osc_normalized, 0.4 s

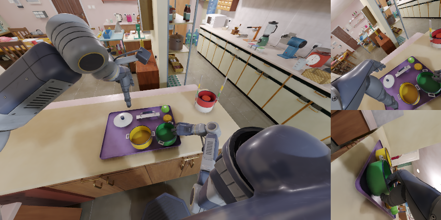R 420 -274 56, 59 5 -81, 31 91 28, 13, tips 15 33 125, 24 61 126, 6 61 126, -10 40 66, -21 39 59. L 465 -63 417, 3 -7 -100, -95 32 -5, 96, tips 15 12 123, 21 -106 124, 4 -106 125, -13 -107 122, -28 -104 102. Base. Camera 105 -36 681, 61 -30 -73, -44 -90 0

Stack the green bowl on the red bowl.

[0.005, 0.004, -0.005, 0.000, 0.000, 0.000, 0.98, 0.000, 0.024, 0.000, -0.003, -0.029, -0.006, 0.000, -0.043, 0.000, 0.000, 0.007, 0.001, 0.002, -0.001, 0.007, 0.000, 0.000, 0.000, 0.000, 0.000, 0.000, -1.00, 0.000, 0.000, 0.000, 0.000, 0.000, 0.000, 0.000, 0.000, 0.000, 0.000, 0.000, 0.000, 0.000, 0.000, 0.000, 0.000, 0.000, 0.000]
